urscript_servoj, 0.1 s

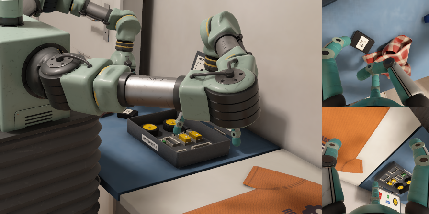R joints 110 72 -92 125 -119 124 101, 359 -351 981, 0 0 -100, 0 100 0, 142, tips 0 -82 147, 71 41 147, -71 41 147. L joints 102 36 -117 86 -93 90 -161, 517 213 858, -18 -10 -98, -98 -3 18, 67, tips 0 -28 102, 55 -32 147, -28 -16 147. Torso joints 294. Base. Camera -532 -1134 1494, 63 68 -37, 75 -66 6
servoj([1.9121, 1.2589, -1.6071, 2.1897, -2.0750, 2.1677, 1.7647]) # right
rq_move(0) # right
set_thumb([0.000, -0.082, 0.147]) # right
set_index([0.071, 0.041, 0.147]) # right
set_middle([-0.071, 0.041, 0.147]) # right
servoj([1.7882, 0.6207, -2.0343, 1.4966, -1.6176, 1.5629, -2.8161]) # left
rq_move(135) # left
set_thumb([0.000, -0.028, 0.102]) # left
set_index([0.055, -0.032, 0.147]) # left
set_middle([-0.028, -0.016, 0.147]) # left
set_torso([0.294])
set_base([0.000, 0.000, 0.0000])

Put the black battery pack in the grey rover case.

servoj([1.7800, 0.6204, -2.0384, 1.4899, -1.6186, 1.5627, -2.8196]) # left
set_thumb([0.000, -0.029, 0.102]) # left
set_index([0.055, -0.031, 0.147]) # left
set_middle([-0.028, -0.017, 0.146]) # left
set_base([0.000, 0.000, 0.0001])
